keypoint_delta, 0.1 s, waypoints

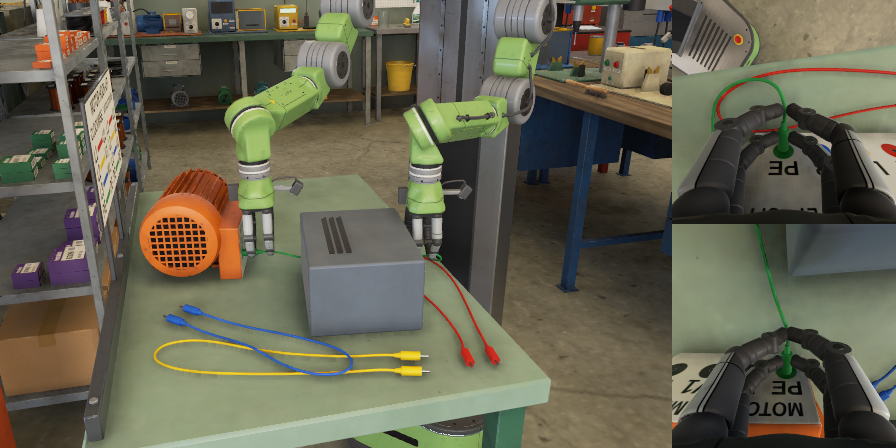R -155 504 1136, 2 100 0, 7 0 -100, 0, tips 18 -1 146, 18 9 147, -18 14 146, -18 -8 145. L 160 506 1109, 0 100 0, 8 0 -100, 2, tips 19 9 145, 18 -8 145, -18 -12 145, -18 12 145. Base. Camera 558, 0 37 93, 100 1 0

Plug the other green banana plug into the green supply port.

R500500500501500500501500500t500529480i500458469m500460474r500537473 L498500501500498470496500523t500512502i500487501m500491501r500509501 B500500500
